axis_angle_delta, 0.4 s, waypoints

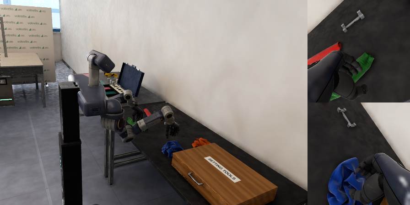R 554 -55 973, -5 -3 -100, 85 53 -6, 42, tips 15 19 124, 21 75 126, 4 76 125, -12 76 122, -27 77 110. L 443 292 942, -17 -5 -98, -98 -10 17, 33, tips 15 -23 125, 21 -71 126, 4 -71 125, -13 -71 122, -28 -73 110. Base. Camera -288 -1385 1799, 43 83 -35, 90 -43 8

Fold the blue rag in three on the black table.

right position: 3.4 -9.4 -1.4; rotation: 0.16 -0.21 0.96 12.1; gripper: 4.2; thumb: 0.0 -0.1 0.0; index: 0.0 0.0 0.0; middle: 0.0 0.0 0.0; ring: 0.0 0.0 0.0; little: 0.0 0.0 0.0
left position: 0.0 0.0 0.0; rotation: -0.94 0.34 -0.09 0.1; gripper: 3.3; thumb: 0.0 0.0 0.0; index: 0.0 -0.1 0.0; middle: 0.0 0.0 0.1; ring: 0.0 0.0 0.0; little: 0.0 0.0 0.0
base: 0.0 0.0 0.0
